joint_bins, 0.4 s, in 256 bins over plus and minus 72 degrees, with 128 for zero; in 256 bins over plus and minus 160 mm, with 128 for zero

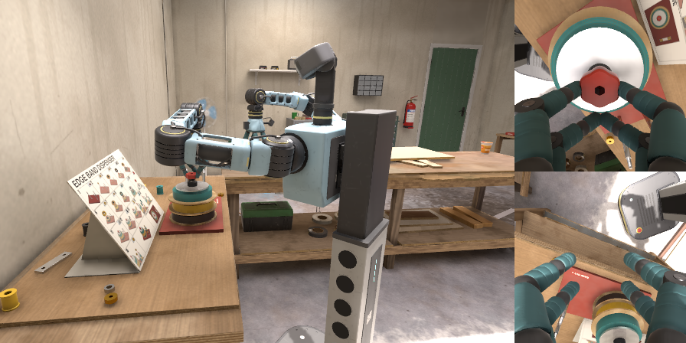R joints 119 36 -95 108 -64 95 94, 401 -94 1071, 0 0 -100, -93 37 0, 50, tips 19 -33 131, 19 33 131, -19 32 131, -19 -33 131. L joints 98 47 -83 102 -81 102 72, 466 185 1018, -1 0 -100, 96 27 -1, 30, tips 19 22 130, 19 -24 131, -19 -5 125, -19 6 125. Torso joints 653. Base. Camera -389 917 1322, 59 -77 -26, -79 -61 2

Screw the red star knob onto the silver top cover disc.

128 128 128 128 128 128 128 114 128 128 128 128 128 128 128 128 128 128 128 128 124 132 133 135 127 130 47 35 128 128 128 128 128 128 128 128 128 128 128 128 128 128 128 128
